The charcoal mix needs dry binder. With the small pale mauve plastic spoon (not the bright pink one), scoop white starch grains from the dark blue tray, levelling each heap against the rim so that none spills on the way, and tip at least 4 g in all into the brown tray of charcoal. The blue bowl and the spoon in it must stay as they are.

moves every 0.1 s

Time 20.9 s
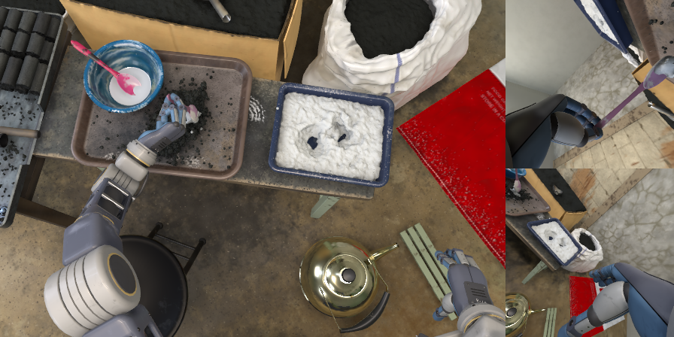C575 R582688249500600500518500598081t513490603i518589604m503590605r489590602e563594160 L460717344502502600403525501000t511467605i520456605m504456605r491464547e447660246

L498500499501500498500t501484493i498507497
hold
hold
hold
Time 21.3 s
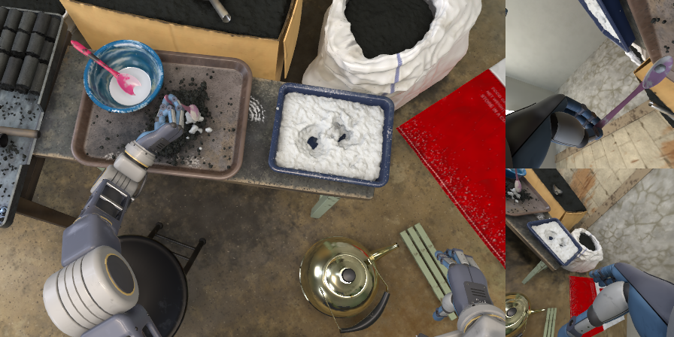C575 R582688249500600500518500598081t513490603i518589604m503590605r489590602e563594160 L458718343502501600404529501000t512468604i519456605m504456605r491464547e446661246

hold
hold
hold
hold
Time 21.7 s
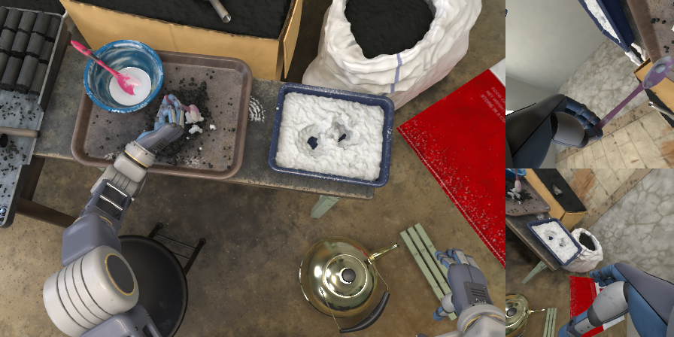C575 R582688249500600500518500598081t513490603i518589604m503590605r489590602e563594160 L458718343502501600404529501000t512468604i519456605m504456605r491464547e446661246

hold
hold
hold
hold
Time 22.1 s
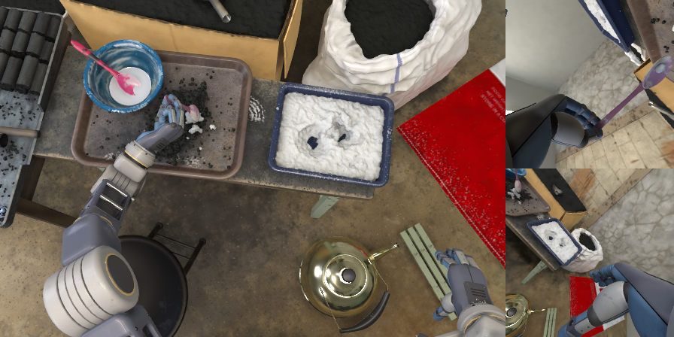C575 R582688249500600500518500598081t513490603i518589604m503590605r489590602e563594160 L458718343502501600404529501000t512468604i519456605m504456605r491464547e446661246

hold
hold
hold
hold
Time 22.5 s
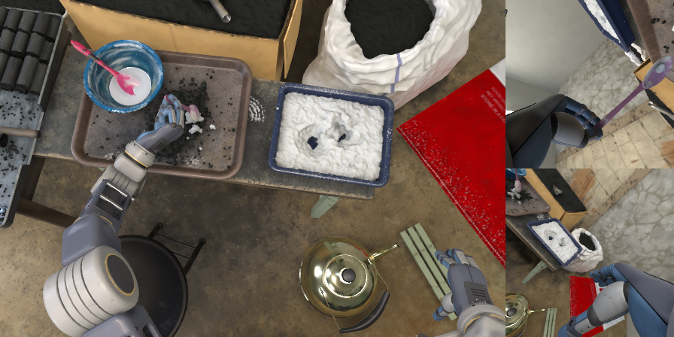C575 R582688249500600500518500598081t513490603i518589604m503590605r489590602e563594160 L458718343502501600404529501000t512468604i519456605m504456605r491464547e446661246

hold
hold
hold
hold
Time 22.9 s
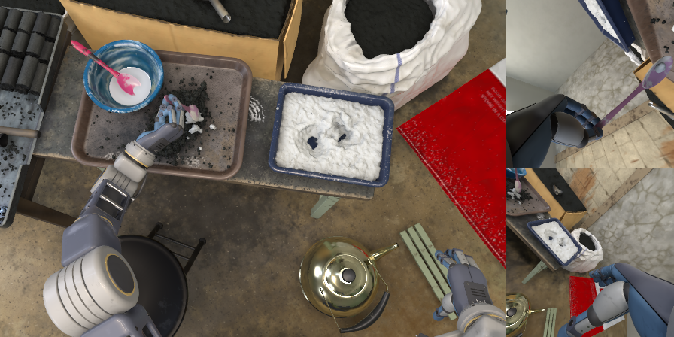C575 R582688249500600500518500598081t513490603i518589604m503590605r489590602e563594160 L458718343502501600404529501000t512468604i519456605m504456605r491464547e446661246

hold
hold
hold
hold
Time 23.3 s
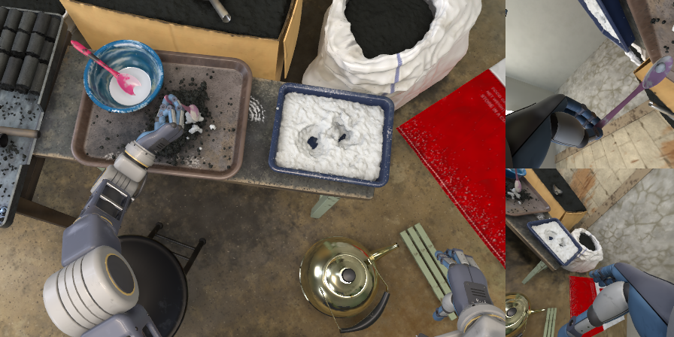C575 R582688249500600500518500598081t513490603i518589604m503590605r489590602e563594160 L458718343502501600404529501000t512468604i519456605m504456605r491464547e446661246

Lt502483493m501509494
hold
hold
Lt501484494m497507497
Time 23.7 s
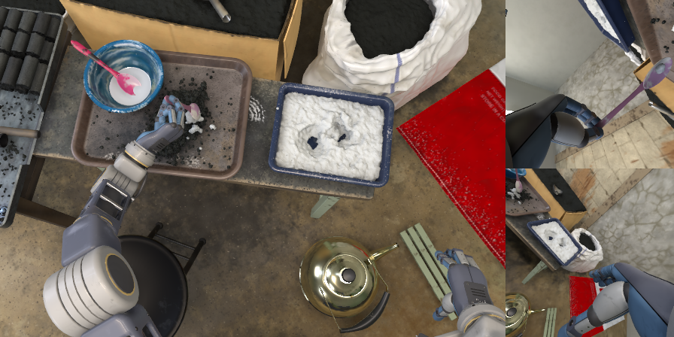C575 R582688249500600500518500598081t513490603i518589604m503590605r489590602e563594160 L458718343502501600404529501000t513468604i519456605m507457604r491464547e446661246

hold
hold
Lt501483493m499509495
hold
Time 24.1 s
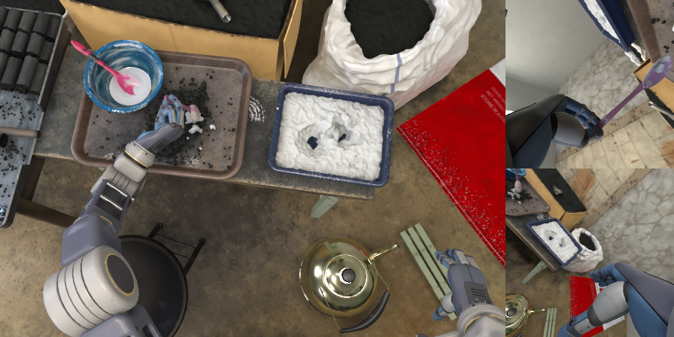C575 R582688249500600500518500598081t513490603i518589604m503590605r489590602e563594160 L458718343502501600404529501000t512468604i519456605m505456605r491464547e446661246

hold
hold
hold
hold
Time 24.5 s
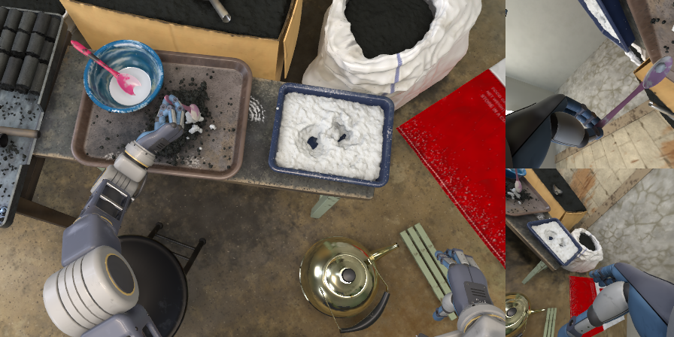C575 R582688249500600500518500598081t513490603i518589604m503590605r489590602e563594160 L458718343502501600404529501000t512468604i519456605m506456605r491464547e446661246

hold
hold
hold
hold
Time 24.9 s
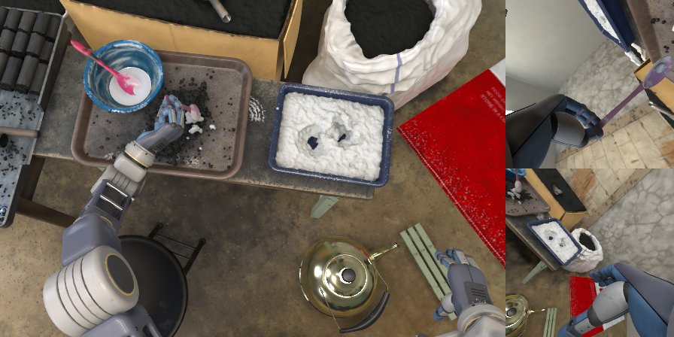C575 R582688249500600500518500598081t513490603i518589604m503590605r489590602e563594160 L458718343502501600404529501000t512468604i519456605m506456605r491464547e446661246

hold
hold
hold
hold
